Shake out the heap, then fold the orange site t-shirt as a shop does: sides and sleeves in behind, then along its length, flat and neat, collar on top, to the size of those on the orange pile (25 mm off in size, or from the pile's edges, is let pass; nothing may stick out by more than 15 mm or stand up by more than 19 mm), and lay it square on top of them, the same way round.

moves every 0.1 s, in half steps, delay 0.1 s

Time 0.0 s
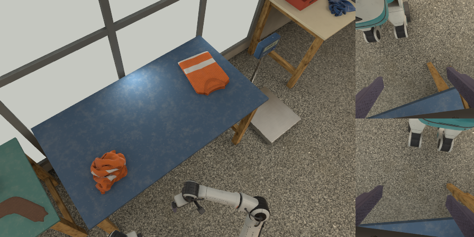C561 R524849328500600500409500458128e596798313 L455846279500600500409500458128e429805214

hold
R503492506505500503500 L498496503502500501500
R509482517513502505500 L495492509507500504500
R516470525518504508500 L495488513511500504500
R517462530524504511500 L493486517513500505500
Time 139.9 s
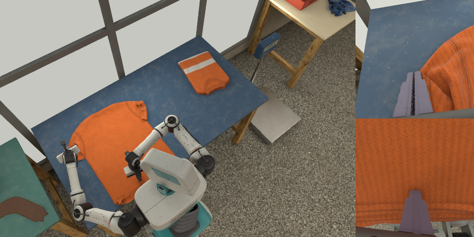C561 R455921380506599487590500543000e504851442 L334918429460574553580500560002e388883324

R507500483 L496498495
R508500482498502499500 L494500494500500500500
R509500480498504499500 L494500494
R509500480 L494500494
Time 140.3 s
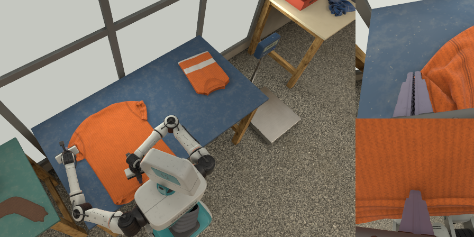C561 R457921376507599486591500541000e503852441 L332918428460575553580500560002e387883324

R510500478500502500500 L497498494
R510500478498504499500 L497500494
R507500479 L494500494
R508500477498502499500 L494500494
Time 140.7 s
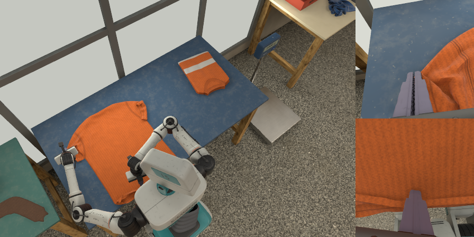C561 R459921371507599485592500539000e501852440 L331918427460575553580500560002e387882323

R510500478500502500500 L496498495
R508500482500502500500 L496500495
R507500483498502499500 L496500495
R506500485498502499500 L496500495
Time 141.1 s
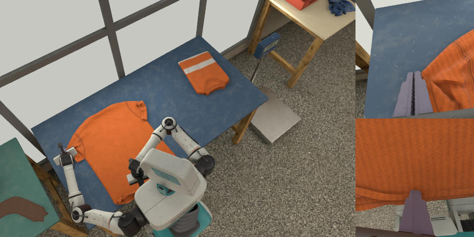C561 R461921367507599484593500538000e499852439 L330918426460575553580500560002e387882322

R505500491
hold
R500500500
hold
hold
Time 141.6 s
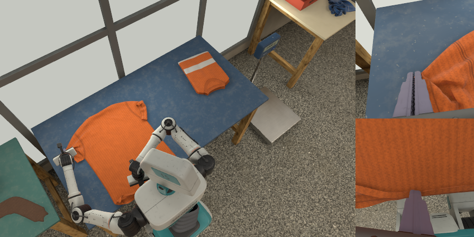C561 R461921366507598484593500537000e499852439 L330918425460575553580500560002e387882322

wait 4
R502500497498502499500
R502500492496502500500
R504500489496502500500
R502500488497502498500
R501502487495502497500
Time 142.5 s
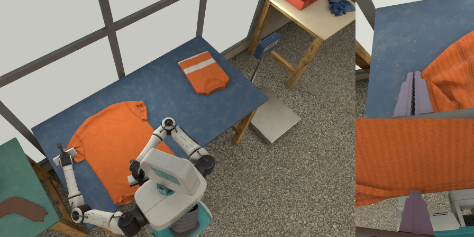C561 R462921364507598481593500536000e499853439 L330918425460575553580500560002e387882322

R501502487494504499500
R501500489494504499500
R500500488494502499500
R496500491495504497500
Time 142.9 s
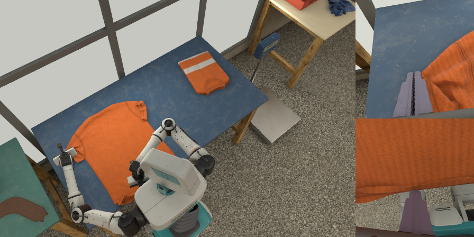C561 R462921361508597476594500534000e499855439 L330918425460575553580500560002e387882322

R495500493495504497500
R494500494494504499500
R491500495496506500500
R485498494496506500500
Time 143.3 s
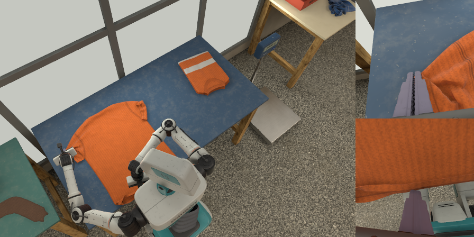C561 R461921360508596472595500530000e500857439 L330918425460575553580500560002e387882322

R482498492497506498500
R481500494497506498500
R478500494496508500500
R476498493496508500500
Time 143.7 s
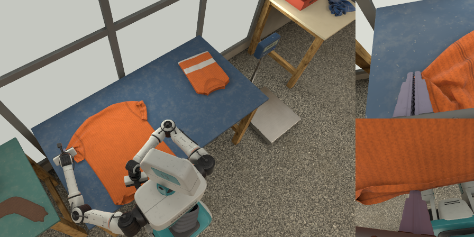C561 R456921358508595469597500525000e498858437 L330918425460575553580500560002e387882322

R475498491497508501500
R475500491496508500500
R477500492496508500500
R479500493496508500500
